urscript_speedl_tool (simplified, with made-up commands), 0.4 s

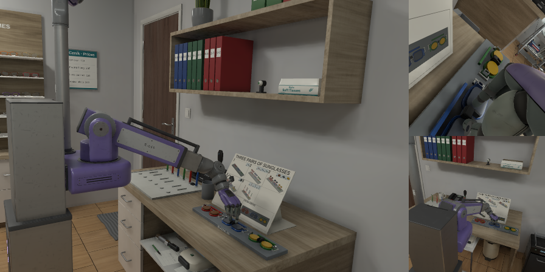R 150 570 1309, 2 100 0, 60 -1 -80, 3, tips 14 32 122, 15 69 123, 7 32 72, -8 28 66, -17 31 56. Base. Camera 618, 1 15 99, 100 -4 0

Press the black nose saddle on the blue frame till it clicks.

speedl(in_tool([0.004, 0.036, -0.025, 0.00, 0.00, 0.00]), a=5)
rq_move(213)
set_thumb([0.001, -0.008, 0.000])
set_index([0.000, 0.002, 0.000])
set_middle([0.000, 0.004, 0.021])
set_ring([0.000, 0.003, 0.013])
set_little([0.000, 0.002, 0.019])
set_base([0.000, 0.000, 0.000])
